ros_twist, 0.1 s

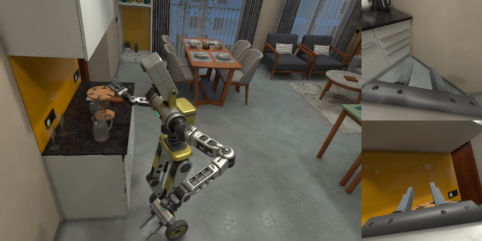R 250 -600 348, 57 -72 40, -78 -62 0, 42. L 425 617 303, 86 17 -48, 17 -98 -4, 42. Base. Camera 607 1110 1211, -42 -71 -57, -88 46 9

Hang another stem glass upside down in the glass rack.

right_twist: {linear: {x: -0.012, y: 0.005, z: 0.000}, angular: {x: 0.00, y: 0.00, z: 0.00}}
right_gripper: {position: 0.042}
left_twist: {linear: {x: 0.000, y: 0.000, z: 0.000}, angular: {x: 0.00, y: 0.00, z: 0.00}}
left_gripper: {position: 0.042}
cmd_vel: {linear: {x: 0.000, y: 0.000}, angular: {z: -0.44}}
